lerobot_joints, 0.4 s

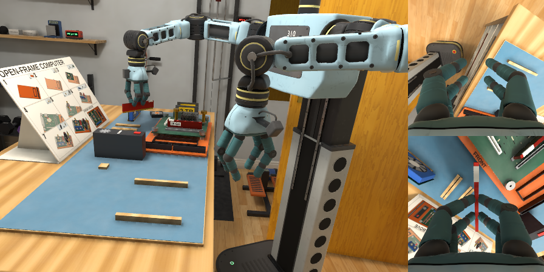R joints 100 51 -109 86 -83 78 100, 531 -291 130, 1 0 -100, -39 92 0, 0, tips 19 -7 130, 19 9 131, -19 9 130, -19 -7 130. L joints 108 78 -114 120 90 -82 -137, 402 320 141, 0 -1 -100, 100 4 0, 31, tips 19 24 131, 19 -23 131, -19 -24 131, -19 24 131. Torso joints 748. Base. Camera 666 766 396, -34 -87 -35, -94 34 6
{"right_j1.pos": 99.6, "right_j2.pos": 51.2, "right_j3.pos": -109.4, "right_j4.pos": 86.3, "right_j5.pos": -83.3, "right_j6.pos": 77.9, "right_j7.pos": 100.2, "right_grip.pos": 0, "right_thumb_x.pos": 18.8, "right_thumb_y.pos": -6.9, "right_thumb_z.pos": 129.5, "right_index_x.pos": 18.6, "right_index_y.pos": 8.9, "right_index_z.pos": 130.9, "right_middle_x.pos": -18.6, "right_middle_y.pos": 9.1, "right_middle_z.pos": 130.1, "right_ring_x.pos": -18.6, "right_ring_y.pos": -6.9, "right_ring_z.pos": 130.4, "left_j1.pos": 108.1, "left_j2.pos": 77.8, "left_j3.pos": -113.9, "left_j4.pos": 119.7, "left_j5.pos": 90.3, "left_j6.pos": -82.4, "left_j7.pos": -136.8, "left_grip.pos": 28, "left_thumb_x.pos": 18.7, "left_thumb_y.pos": 23.7, "left_thumb_z.pos": 131.2, "left_index_x.pos": 18.6, "left_index_y.pos": -23.3, "left_index_z.pos": 130.9, "left_middle_x.pos": -18.6, "left_middle_y.pos": -23.6, "left_middle_z.pos": 131.3, "left_ring_x.pos": -18.6, "left_ring_y.pos": 23.6, "left_ring_z.pos": 130.8, "t1.pos": 747.7, "forward.pos": 0.0, "left.pos": 0.0, "turn_left.pos": 0.0}

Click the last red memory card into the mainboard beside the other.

{"right_j1.pos": 100.4, "right_j2.pos": 55.6, "right_j3.pos": -109.1, "right_j4.pos": 99.9, "right_j5.pos": -86.3, "right_j6.pos": 78.4, "right_j7.pos": 74.0, "right_grip.pos": 0, "right_thumb_x.pos": 18.8, "right_thumb_y.pos": 22.2, "right_thumb_z.pos": 108.5, "right_index_x.pos": 18.6, "right_index_y.pos": -35.2, "right_index_z.pos": 91.1, "right_middle_x.pos": -18.6, "right_middle_y.pos": -32.8, "right_middle_z.pos": 92.8, "right_ring_x.pos": -18.6, "right_ring_y.pos": 34.3, "right_ring_z.pos": 91.7, "left_j1.pos": 108.1, "left_j2.pos": 77.8, "left_j3.pos": -113.9, "left_j4.pos": 119.7, "left_j5.pos": 90.3, "left_j6.pos": -82.4, "left_j7.pos": -136.8, "left_grip.pos": 28, "left_thumb_x.pos": 18.7, "left_thumb_y.pos": 23.1, "left_thumb_z.pos": 131.1, "left_index_x.pos": 18.6, "left_index_y.pos": -23.0, "left_index_z.pos": 130.9, "left_middle_x.pos": -18.6, "left_middle_y.pos": -23.7, "left_middle_z.pos": 131.2, "left_ring_x.pos": -18.6, "left_ring_y.pos": 23.7, "left_ring_z.pos": 130.7, "t1.pos": 747.6, "forward.pos": -0.1, "left.pos": 0.0, "turn_left.pos": 0.0}
